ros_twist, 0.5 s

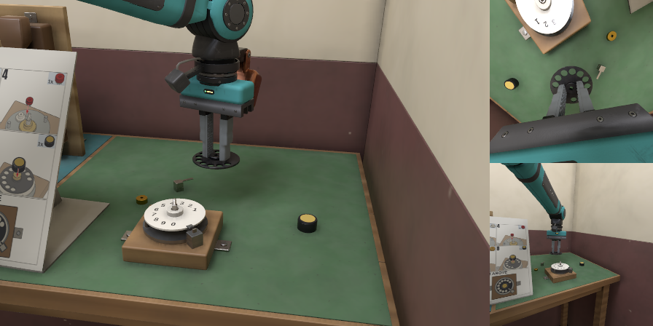R 408 -437 896, -1 1 -100, 47 88 0, 21. Camera -291 -452 1189, 91 -4 -41, -4 -100 2

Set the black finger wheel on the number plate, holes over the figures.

twist: {linear: {x: -0.180, y: 0.080, z: 0.007}, angular: {x: -0.03, y: -0.02, z: -0.92}}
gripper: {position: 0.013}
